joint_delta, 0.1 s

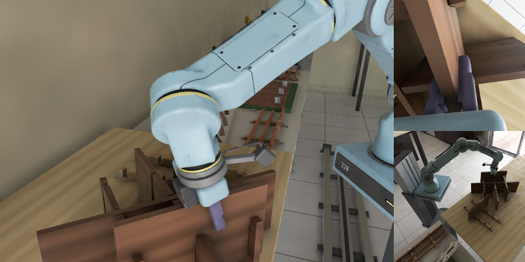R joints -31 54 -16 68 -11 90 -28, 606 234 154, -26 -6 -96, -25 97 1, 11. Torso joints 588. Base. Camera 720 646 482, -18 -90 -39, -98 20 0

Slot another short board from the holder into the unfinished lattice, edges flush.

R502510502503506487504489 B500500500
